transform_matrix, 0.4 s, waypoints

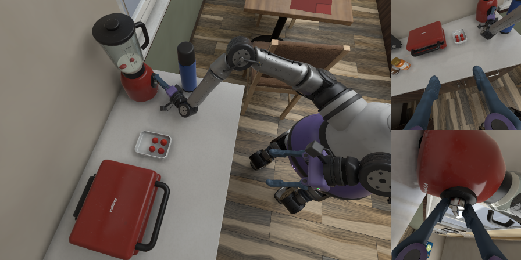R 531 -712 996, 20 -98 7, 16 10 98, 31. L 435 -109 1209, 52 -53 -67, -72 -69 -1, 70. Camera 658 -131 1725, -18 -34 -92, -85 52 -3
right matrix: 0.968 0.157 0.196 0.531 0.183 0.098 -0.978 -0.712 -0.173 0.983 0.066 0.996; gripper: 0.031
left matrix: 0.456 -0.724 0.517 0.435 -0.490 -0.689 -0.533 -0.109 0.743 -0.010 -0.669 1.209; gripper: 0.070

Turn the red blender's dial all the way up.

right matrix: 0.978 0.087 0.190 0.530 0.190 0.012 -0.982 -0.712 -0.088 0.996 -0.005 0.994; gripper: 0.000
left matrix: 0.456 -0.724 0.517 0.435 -0.490 -0.689 -0.533 -0.109 0.743 -0.010 -0.670 1.209
